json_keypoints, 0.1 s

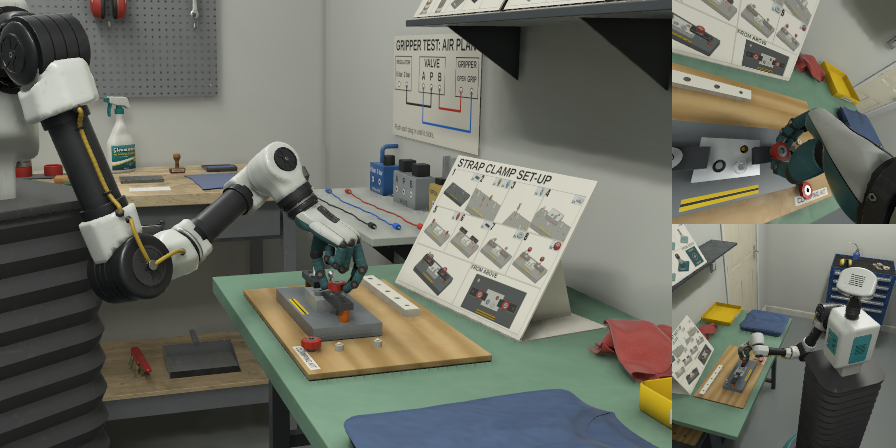R 412 -394 93, 1 1 -100, 43 -90 0, 25, tips 16 26 125, 23 66 126, 6 66 125, -10 43 56, -22 42 51. Base. Camera -741 -1287 481, 77 60 -19, 61 -79 0
{"arm": {"points": [411.2, -395.2, 213.1, 402.6, -374.0, 93.2, 421.7, -414.4, 93.0], "thumb": [15.6, 26.0, 124.7], "index": [23.5, 65.9, 125.7], "middle": [6.4, 65.5, 125.1], "ring": [-10.0, 42.6, 55.9], "little": [-21.8, 41.8, 51.1]}, "base": [0.0, 0.0, 0.000]}

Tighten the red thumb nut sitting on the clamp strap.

{"arm": {"points": [412.9, -394.0, 213.4, 412.3, -378.9, 93.5, 413.7, -408.5, 93.4], "thumb": [15.6, 30.0, 123.7], "index": [23.5, 63.9, 124.7], "middle": [6.3, 63.5, 124.1], "ring": [-10.1, 43.4, 56.0], "little": [-21.5, 41.7, 51.0]}, "base": [0.0, 0.1, 0.000]}
